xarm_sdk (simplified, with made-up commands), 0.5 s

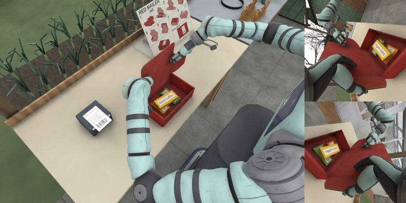R 527 -124 196, 42 1 -91, 9 99 5, 59, tips 11 2 105, 18 74 105, 4 74 105. L 526 123 195, 42 -2 -91, -10 99 -6, 59, tips 11 -3 104, 17 -75 105, 4 -74 105. Base. Camera 197 457 829, 34 -42 -84, -75 -66 3
right.set_servo_cartesian([527.1, -123.9, 195.6, 176.7, 24.9, 173.3])
right.set_gripper_position(624)
right.move_thumb(11.1, 2.4, 104.6)
right.move_index(17.6, 74.4, 105.3)
right.move_middle(4.1, 73.8, 105.0)
left.set_servo_cartesian([526.1, 123.1, 195.0, -176.1, 24.8, -172.8])
left.set_gripper_position(624)
left.move_thumb(11.2, -2.8, 104.2)
left.move_index(17.3, -75.1, 105.3)
left.move_middle(3.9, -74.0, 105.3)
base.move(0.0, 0.0, 0.0)

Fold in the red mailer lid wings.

right.set_servo_cartesian([513.0, -113.2, 192.0, 180.1, 24.9, 168.9])
right.set_gripper_position(290)
right.move_thumb(13.8, 24.3, 102.6)
right.move_index(17.6, 60.3, 104.3)
right.move_middle(3.6, 67.2, 104.5)
left.set_servo_cartesian([512.0, 112.6, 191.3, -180.0, 25.3, -168.8])
left.set_gripper_position(268)
left.move_thumb(14.0, -27.2, 101.8)
left.move_index(17.3, -60.0, 104.3)
left.move_middle(3.4, -67.5, 104.2)
base.move(0.1, 0.1, 0.0)
